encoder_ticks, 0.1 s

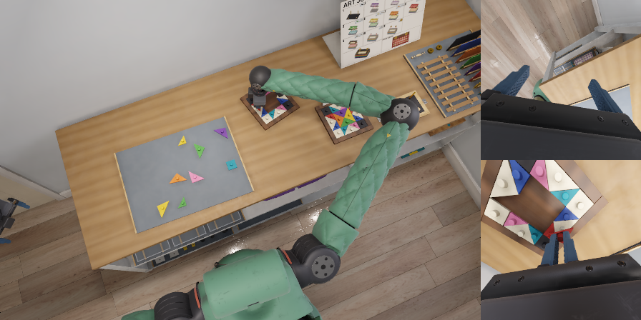R joints 121 55 -123 108 -76 78 -19, 739 -333 859, 0 0 -100, -92 40 0, 11. L joints 132 87 -106 109 -79 114 -108, 559 631 1044, 0 0 -100, 74 -67 0, 110. Torso joints 461. Camera 102 7 2222, 30 -12 -95, -38 -92 -1
3422,2672,647,3279,1186,2936,1826,11,3554,3040,846,3290,1149,3346,818,110,461

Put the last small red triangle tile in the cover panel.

3423,2692,635,3226,1187,2947,1824,0,3554,3040,846,3290,1149,3346,818,110,461
